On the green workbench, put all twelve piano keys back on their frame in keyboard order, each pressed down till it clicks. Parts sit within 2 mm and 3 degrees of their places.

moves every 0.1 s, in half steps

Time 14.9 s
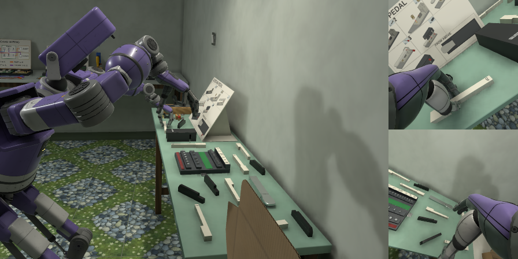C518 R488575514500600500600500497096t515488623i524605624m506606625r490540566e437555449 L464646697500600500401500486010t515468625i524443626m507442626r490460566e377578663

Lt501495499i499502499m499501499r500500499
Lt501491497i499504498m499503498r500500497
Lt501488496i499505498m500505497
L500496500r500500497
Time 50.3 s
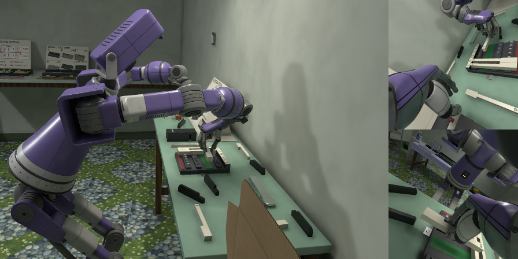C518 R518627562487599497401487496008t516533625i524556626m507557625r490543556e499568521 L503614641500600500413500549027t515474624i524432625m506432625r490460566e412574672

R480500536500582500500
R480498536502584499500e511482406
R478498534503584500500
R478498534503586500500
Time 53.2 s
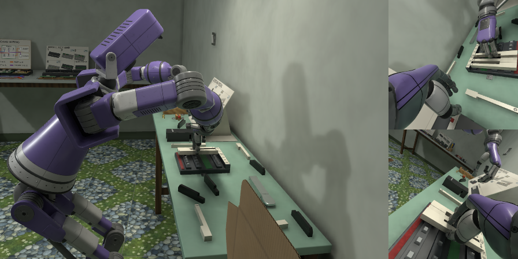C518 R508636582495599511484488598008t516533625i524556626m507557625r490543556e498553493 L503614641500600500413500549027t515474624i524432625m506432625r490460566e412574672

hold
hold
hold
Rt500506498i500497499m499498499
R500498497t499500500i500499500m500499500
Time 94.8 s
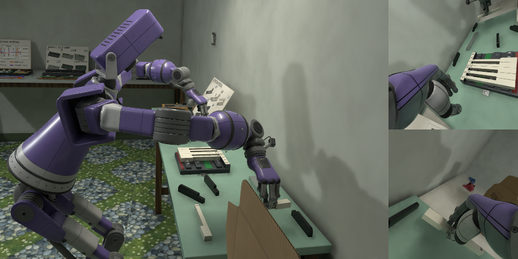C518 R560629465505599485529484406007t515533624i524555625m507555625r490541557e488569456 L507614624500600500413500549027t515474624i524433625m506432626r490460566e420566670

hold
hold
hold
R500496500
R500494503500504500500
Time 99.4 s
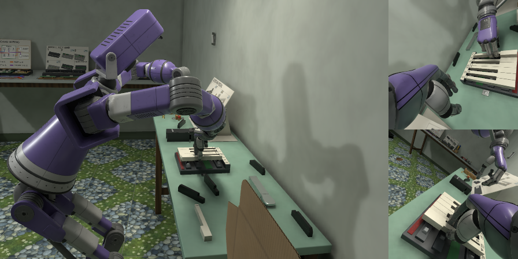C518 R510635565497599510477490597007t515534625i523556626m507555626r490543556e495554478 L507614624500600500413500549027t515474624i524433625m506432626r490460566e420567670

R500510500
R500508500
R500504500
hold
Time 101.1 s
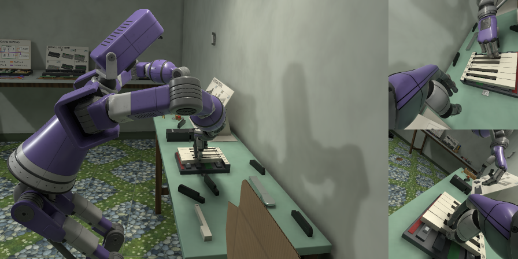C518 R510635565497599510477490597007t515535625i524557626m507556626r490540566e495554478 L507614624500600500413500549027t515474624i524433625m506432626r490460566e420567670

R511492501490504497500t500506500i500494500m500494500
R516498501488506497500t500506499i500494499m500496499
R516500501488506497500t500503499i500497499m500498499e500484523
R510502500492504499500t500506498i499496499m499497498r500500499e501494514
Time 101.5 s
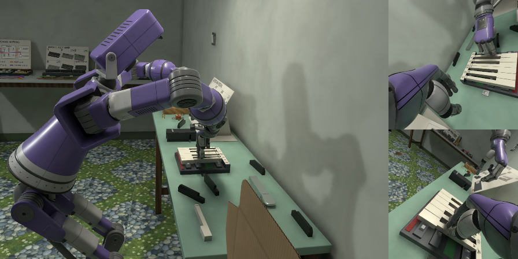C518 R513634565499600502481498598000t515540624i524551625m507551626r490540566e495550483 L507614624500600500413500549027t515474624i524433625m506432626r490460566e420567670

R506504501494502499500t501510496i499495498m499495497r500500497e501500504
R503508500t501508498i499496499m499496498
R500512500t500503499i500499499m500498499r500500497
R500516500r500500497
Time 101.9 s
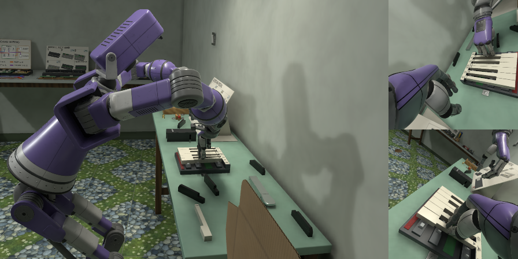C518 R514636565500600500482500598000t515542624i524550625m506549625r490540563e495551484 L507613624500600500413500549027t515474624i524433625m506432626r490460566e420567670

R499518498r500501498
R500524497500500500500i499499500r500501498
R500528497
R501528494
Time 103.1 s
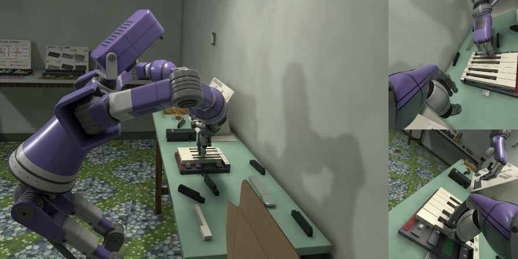C518 R514632565500600500482500598013t515533624i524561625m506560625r490540564e495550482 L507614624500600500413500549027t515474624i524433625m506432626r490460566e420567670

R498454494500492500500i500511500e496506475
R499478486500480500500e502518483
R501494472497460500500e507532487
R501498459497442500500
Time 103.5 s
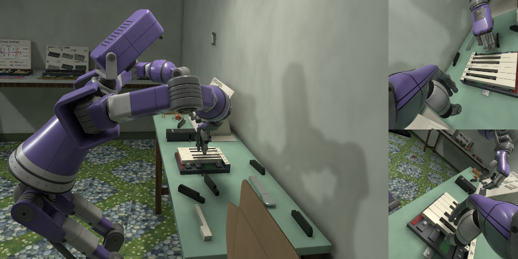C518 R514627560500600499461501592027t515526625i524568625m506568625r490540566e495553478 L507614624500600500413500549027t515474624i524433625m506432626r490460566e420567670

R500500447497428500500
R499502443497422500500
R499500443499418498500
R499500440499416498500
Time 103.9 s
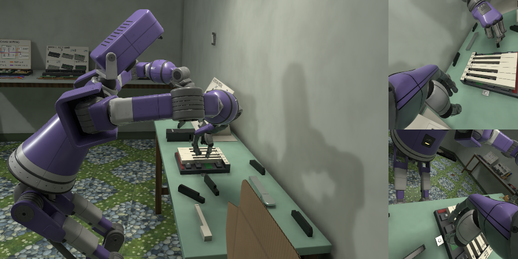C518 R513627549502600499418503557027t515526625i524568625m506568625r490540566e497560478 L507613624500600500413500549027t515474624i524433625m506432626r490460566e420567670

R499500440497416500500
R499500440496416498500e503498518
R498502441498418497500e502490516
R498502441498418497500e499486508
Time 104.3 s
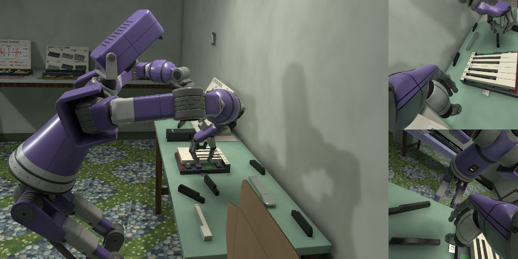C518 R513627536505600500400505500027t515526625i524568625m506568625r490540566e498561481 L507614624500600500413500549027t515474624i524433625m506432626r490460566e420567670

R499500443498418497500e498486504
R499500440500418497500e495484494
R499500440500418497500
R499500440500416497500
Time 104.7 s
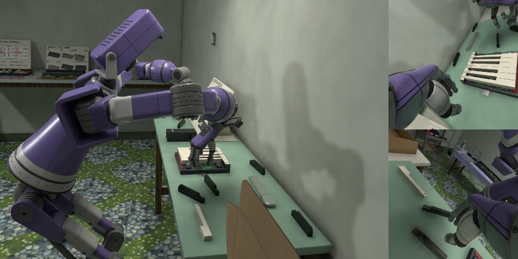C518 R513627525506600504413507450027t515526625i524568625m506568625r490540566e497558479 L507614624500600499413500549027t515474624i524433625m506432626r490460566e420566670

R499500440500416497500
R499500440500420497500
R501500439502418499500e475484451
R501500439502416499500
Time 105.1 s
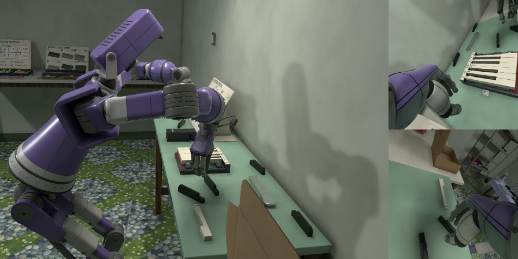C518 R513627512504600508457509410027t515526625i524568625m506568625r490540566e493556469 L507614624500600499413500549027t515474624i524433625m506432626r490460566e420567670

R499498440502416499500
R500500442502420499500
R500502442501420502500
R499500440501418502500
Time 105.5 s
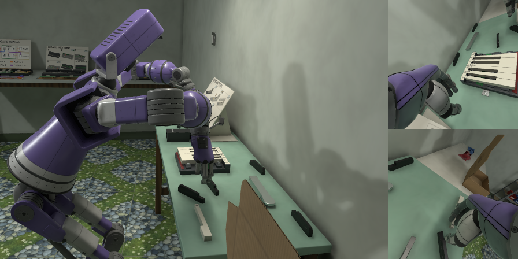C518 R514627498497599510523511403027t515526625i524568625m506568625r490540566e484557454 L507614624500600499413500549027t515474624i524433625m506432626r490460566e420567670

R499500440503416500500
R500500442503416500500e411550407
R500500442501418502500e402568412
R500500442501420502500e393570423
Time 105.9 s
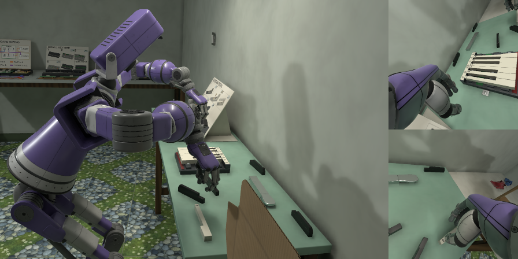C518 R514627486490599508574513434027t515526625i524568625m506568625r490540566e466566435 L507613624500600499413500549027t515474624i524433625m506432626r490460566e420567670

R499500440501418502500
R499500440501416502500
R500500442500416503500
R500502444500420503500
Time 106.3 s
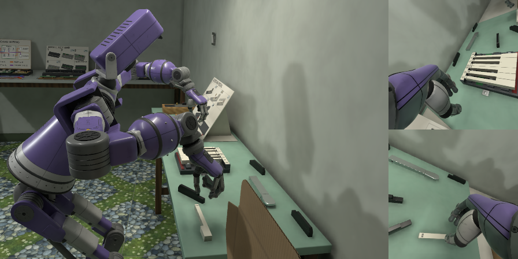C518 R513627473485599501598515487027t515526625i524568625m506568625r490540566e443578424 L507613624500600499413500549027t515474624i524433625m506432626r490460566e420567670

R499508453501432502500
R501516462501446502500
R500534477498466501500
R500548490498484501500
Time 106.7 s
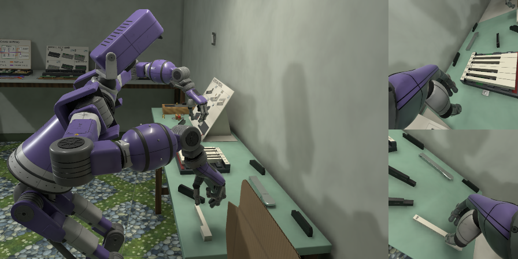C518 R513632466484599496597516520027t515526625i524568625m506568625r490540566e435582422 L507614624500600499413500549027t515474624i524433625m506432626r490460566e420567670

R499544496500494500500
R499532498
R500516500
hold
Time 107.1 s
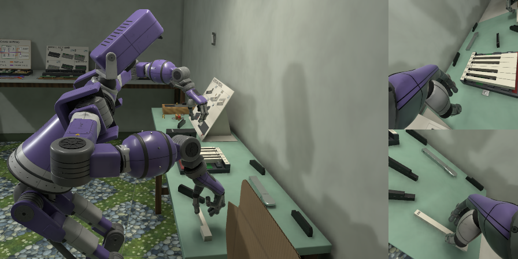C518 R513638466484599496596516522027t515526625i524568625m506568625r490540566e434582422 L507613624500600500413500549027t515474624i524433625m506432626r490460566e420567670

R500500500
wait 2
R500508500
R500518500
R502526499
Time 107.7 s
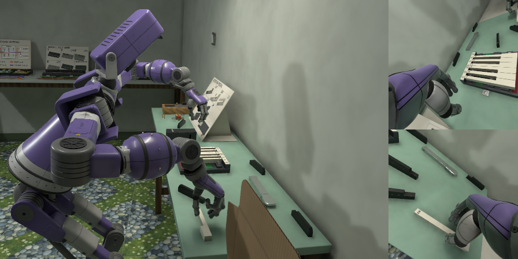C518 R513640466484599496596516522027t515526625i524568625m506568625r490540566e434582422 L507614624500600500413500549027t515474624i524433625m506432626r490460566e420567670

R500530497
R499528498
R500524500
R501516502
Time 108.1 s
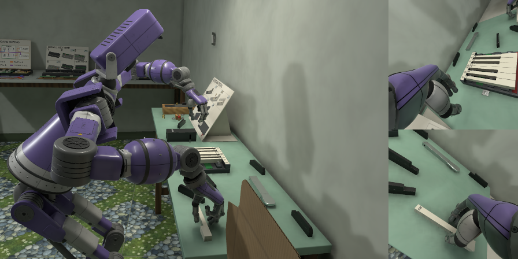C518 R513646466484599496596516522027t515526625i524568625m506568625r490540566e435582422 L507614624500600500413500549027t515474624i524433625m506432626r490460566e420567670

R500510500
hold
hold
hold
Rt500507500i500496500m500495500
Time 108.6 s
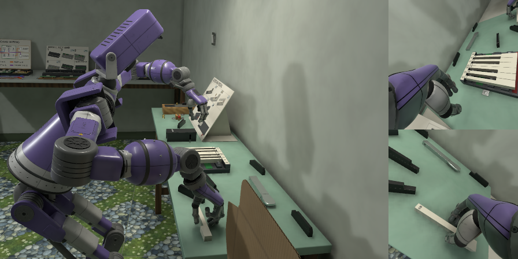C518 R513646466484599496596516522027t515526625i524568625m506568625r490540566e435582422 L507614624500600500413500549027t515474624i524433625m506432626r490460566e420567670

hold
Rt500507500i500496500m500495500
Rt500506500i500495500m500495500
Rt500505500m500495500
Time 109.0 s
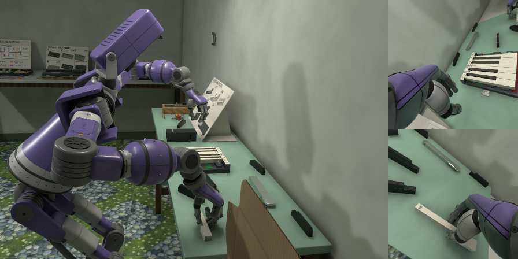C518 R513646466484599496596516522012t515535625i524562625m506561626r490540566e435582422 L507614624500600500413500549027t515474624i524433625m506432626r490460566e420567670

Rt500505500i500495500m500495500
Rt500500499i500495500m500499499
Ri500497500m500500499
Rt500508497i499499499m500497498
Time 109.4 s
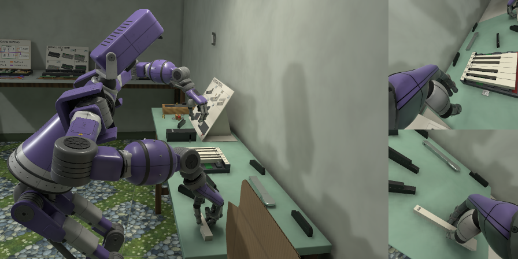C518 R513646466484599496596516522011t515534625i524559626m506560625r490540566e435582422 L507614624500600500413500549027t515474624i524433625m506432626r490460566e420567670

Rt501514496i499498498m500494498r500501498
Rt502516496i499496498m499493498r500500497
Rt502513496r500500497
R500496500t501512497i499494499m499492497r500500497
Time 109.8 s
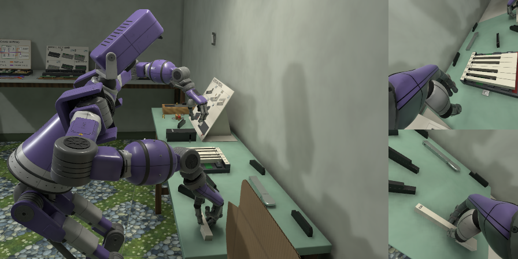C518 R513646466484599496596516522008t515537624i524560625m506560626r490540563e435582422 L507614624500600500413500549027t515474624i524433625m506432626r490460566e420567670

R500486500i499494498r500500497
R500468500
R500450500r500501497
R500440500e496506501
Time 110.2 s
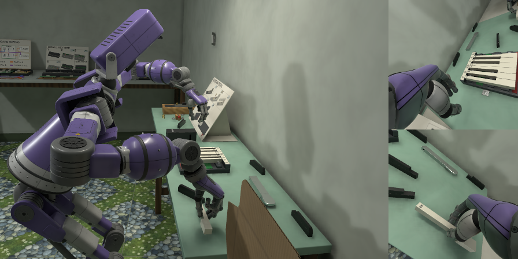C518 R513639465485599496596516522008t515537625i524560625m506560626r490541559e434582422 L507614624500600500413500549027t515474624i524433625m506432626r490460566e420567670

R501436502
R500444500r500501498
R500460500
R500478500
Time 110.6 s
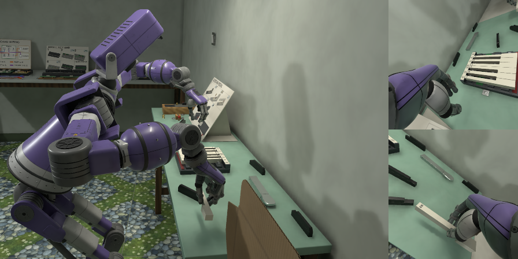C518 R513628466485599496596516522008t515537625i524560625m506560626r490542557e434582422 L507613624500600500413500549027t515474624i524433625m506432626r490460566e420567670

R500490500r500501499
hold
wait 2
R501498502
R501494504500502500500
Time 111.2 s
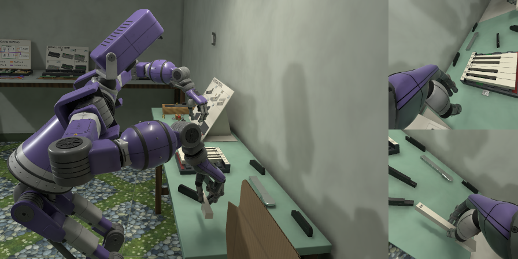C518 R513628466484599496596516522008t515537625i524560625m506560626r490543556e434582422 L507614624500600500413500549027t515474624i524433625m506432626r490460566e420567670

R501496522500510500500
R500498546500522497500
R498500580500538497500
R499500610500554497500
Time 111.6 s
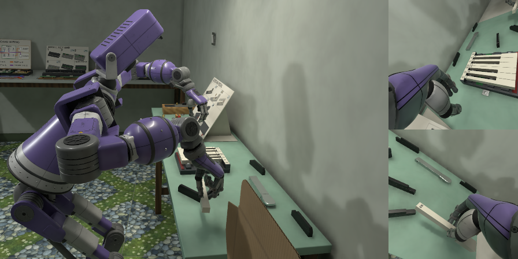C518 R513627475485599499599515506008t515537625i524560625m506560626r490543556e440579423 L507613624500600500413500549027t515474624i524433625m506432626r490460566e420567670

R499500630500564497500
R500500634499568496500e662434580
R498500635499568496500e670430616
R499498637498570497500
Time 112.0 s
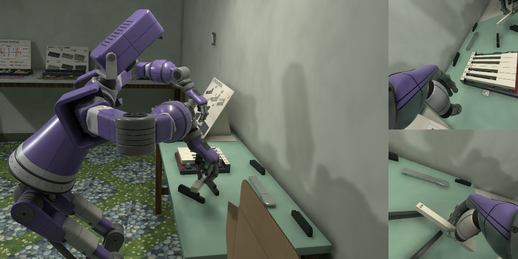C518 R513627503489599504591512460008t515537625i524560625m506560626r490543556e472567439 L507614624500600500413500549027t515474624i524433625m506432626r490460566e420567670

R498500638499570498500
R499500642499570498500e613462686
R497500641499568498500e576446694
R497498636498566497500e540438693
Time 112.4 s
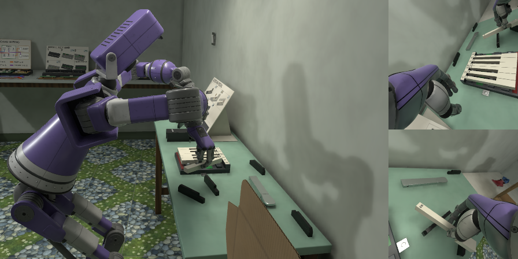C518 R512627532493599508560510420008t515537625i524560625m506560626r490543556e496557477 L507613624500600500413500549027t515474624i524433625m506432626r490460566e420567670

R498498625498562497500e519470669
R499502610498554497500e508500638
R498514580499538498500
R498524550502522499500
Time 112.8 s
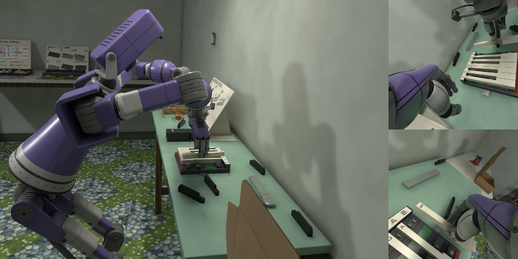C518 R512628555498600507525507403008t515537625i524560625m506560626r490543556e498555507 L507613624500600500413500549027t515474624i524433625m506432626r490460566e420567670

R499526518m500492496
R501522504500502500500
R500514500
hold
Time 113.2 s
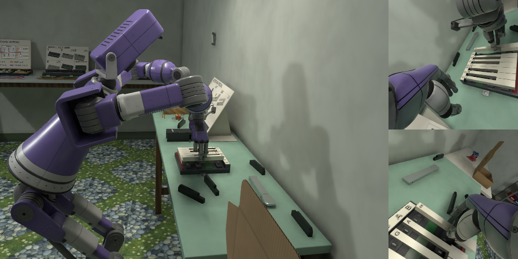C518 R512633558498600507521507402008t515536625i524560625m506559625r490543556e499558511 L507614624500600500413500549027t515474624i524433625m506432626r490460566e420567670

R500500500
hold
R500498500502500499500
R501498502
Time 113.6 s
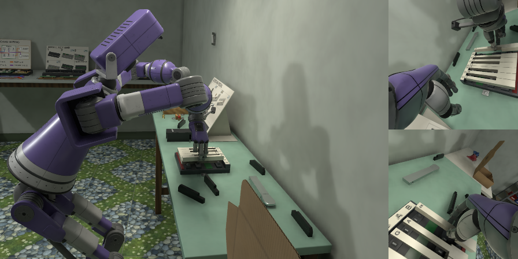C518 R512633558498600508521508403008t515536625i524560625m506559625r490543556e499558511 L507614624500600500413500549027t515474624i524433625m506432626r490460566e420567670

R504496502
R503502500
R500508500
R498512501
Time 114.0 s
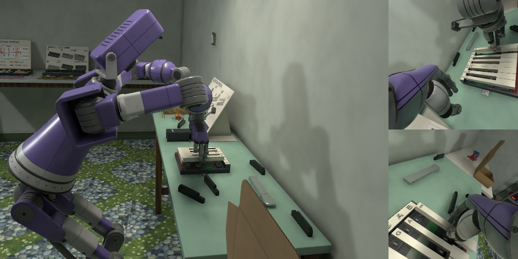C518 R512634558499600508521508403008t515536625i524560625m506559625r490543556e499559511 L507614624500600500413500549027t515474624i524433625m506432626r490460566e420567670

R500512503
R500510503
R500508503
R500506503
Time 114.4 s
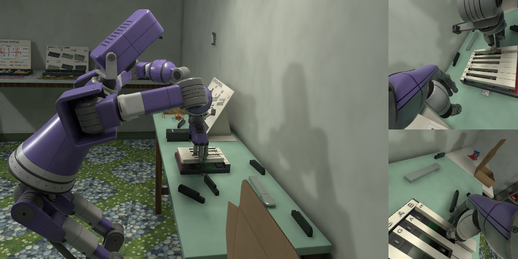C518 R512635559499600508521508403008t515536625i524560625m506559625r490543556e499560512 L507614624500600500413500549027t515474624i524433625m506432626r490460566e420567670

R500504503
R498506501
R500508500
hold
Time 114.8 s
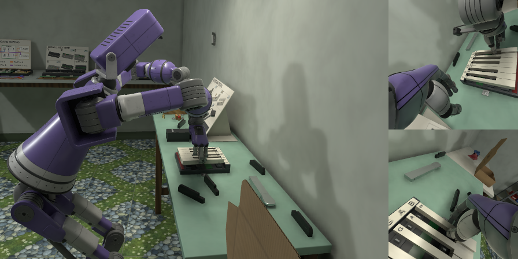C518 R512637559499600508521508403008t515536625i524560625m506559625r490543556e499561512 L507614624500600500413500549027t515474624i524433625m506432626r490460566e420567670

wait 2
Rt500506498i499498499m500496498
R500498497t501500500i500499500m500499500
Rt500499500i500501500m500501500
Rt500499500i500502500m500502500
